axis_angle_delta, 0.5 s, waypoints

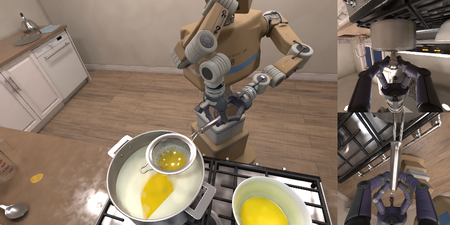R 371 -357 1099, -1 5 -100, -99 -16 0, 14, tips 0 -14 145, 0 16 146. L 366 -326 1096, 16 -98 -14, 99 16 -1, 14, tips 0 15 145, 0 -16 145. Camera 751 -677 1631, -68 26 -69, 47 87 -13

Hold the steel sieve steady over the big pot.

right position: 0.0 0.0 0.0; rotation: 0.71 -0.69 0.16 0.1; gripper: 4.4; thumb: 0.0 -1.8 0.1; index: 0.0 1.7 0.1
left position: 0.0 0.0 0.0; gripper: 0.0; thumb: 0.0 -2.9 -1.7; index: 0.0 4.2 -2.7
